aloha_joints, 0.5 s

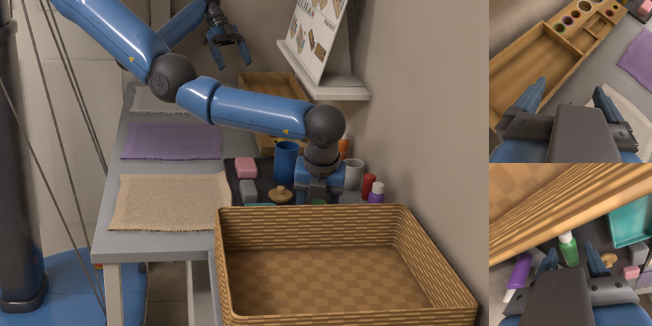R joints 31 50 41 19 -95 76, 630 -462 38, 9 32 -94, -96 28 0, 53. L joints 33 17 105 47 -114 -68, 521 323 127, 36 -56 -75, -84 -54 0, 94. Torso joints 607. Base. Camera 361 -1495 624, 10 90 -42, 99 -9 4
[0.574, 0.294, 1.841, 0.815, -1.982, -1.179, 1.00, 0.538, 0.866, 0.713, 0.323, -1.663, 1.332, 0.57, 0.607, 0.000, 0.000, 0.000]

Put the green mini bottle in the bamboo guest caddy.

[0.574, 0.294, 1.840, 0.816, -1.982, -1.179, 1.00, 0.540, 0.884, 0.637, 0.321, -1.607, 1.311, 0.54, 0.607, 0.000, 0.000, 0.000]
